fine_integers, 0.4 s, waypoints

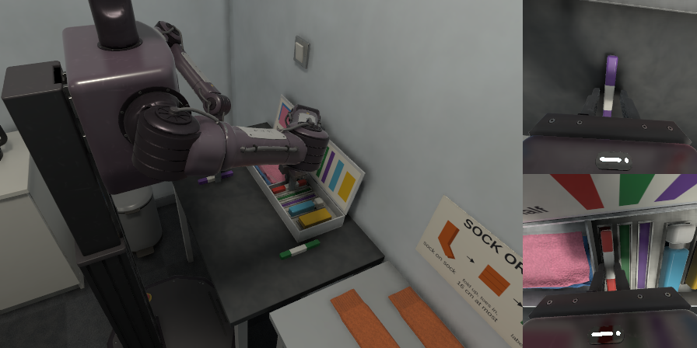R 497 47 44, 0 7 -100, -1 -100 -7, 16. L 286 224 22, 0 0 -100, 0 -100 0, 37. Base. Camera 7 -695 847, 34 68 -65, 90 -43 3
49690,4748,4395,-30692,221,-49,1623,28587,22387,2183,-31412,61,16,3734,0,0,0

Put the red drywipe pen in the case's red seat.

49699,5127,3717,-31405,223,-46,1017,28621,22443,2142,-31414,60,24,3734,1,6,-4
